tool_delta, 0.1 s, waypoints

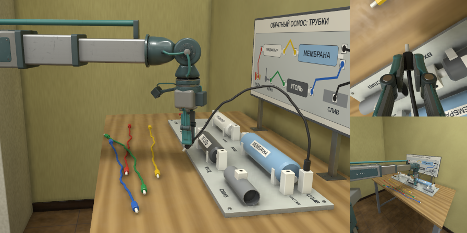R 38 263 886, 3 100 -1, 39 0 92, 13. Base. Camera 1209, 0 22 97, 100 -1 0

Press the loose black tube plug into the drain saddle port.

R429466489501459506487 B500500500
